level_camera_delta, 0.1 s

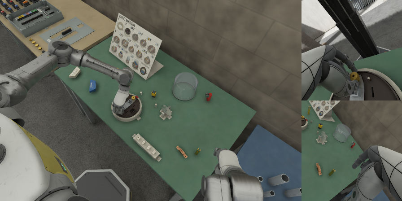R 251 732 169, 0 100 0, 23 0 97, 54, tips 11 2 134, 16 99 135, 7 47 80, -11 43 71. L -185 984 561, -3 100 -6, 34 6 94, 5, tips 17 -40 132, 27 -74 136, 5 -48 127, -11 -61 129. Base. Camera 1044, 0 84 54, 100 -1 0

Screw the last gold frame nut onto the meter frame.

R500500500500500500501t500500500i500500500m500500500r500500499 L499500500500500500525t498514503i498499500m501475508r500491502 B500500500
